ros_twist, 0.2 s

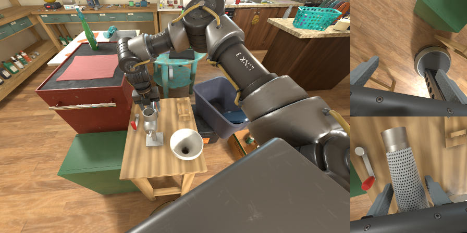R 559 -142 142, -4 -11 -99, -38 -92 12, 62. L 385 465 351, 0 0 -100, 0 -100 0, 110. Base. Head -28 50. Camera 119 -34 607, 57 -31 -76, -48 -88 0

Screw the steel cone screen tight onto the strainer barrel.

right_twist: {linear: {x: 0.009, y: 0.025, z: 0.001}, angular: {x: 1.42, y: -0.57, z: 0.01}}
right_gripper: {position: 0.062}
left_twist: {linear: {x: 0.000, y: 0.000, z: 0.000}, angular: {x: 0.00, y: 0.00, z: 0.00}}
left_gripper: {position: 0.110}
cmd_vel: {linear: {x: 0.000, y: 0.000}, angular: {z: 0.00}}
head: {pan: 0.00, tilt: 0.00}
